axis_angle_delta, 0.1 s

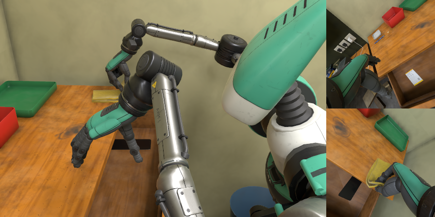R 619 -444 209, -18 1 -98, 98 5 -18, 1, tips 14 30 125, 23 46 124, 6 47 126, -10 43 56, -22 42 51. L 548 84 286, 0 0 -100, -100 0 0, 96, tips 15 12 123, 21 -106 124, 4 -106 125, -13 -107 122, -28 -104 102. Camera 405 631 684, 5 -89 -46, -100 -6 0

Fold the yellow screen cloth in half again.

right position: 1.5 0.1 0.1; rotation: -0.06 1.00 0.07 4.0; gripper: 0.0; thumb: 0.2 1.8 -0.5; index: -0.1 -0.3 -0.1; middle: -0.1 -0.6 -0.4; ring: 0.0 0.0 0.0; little: 0.1 -0.1 0.0
left position: 0.0 0.0 0.0
